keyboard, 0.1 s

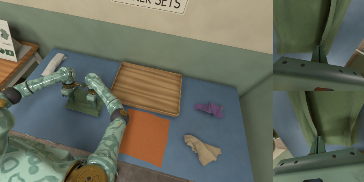R -231 842 403, -7 94 -34, 22 35 91, 2. L -389 843 440, -7 94 -32, -22 -33 -92, 2. Base. Camera 874, 4 85 53, 100 -5 0

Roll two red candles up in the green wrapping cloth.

R> w1 z10 L> d1 w1 z10
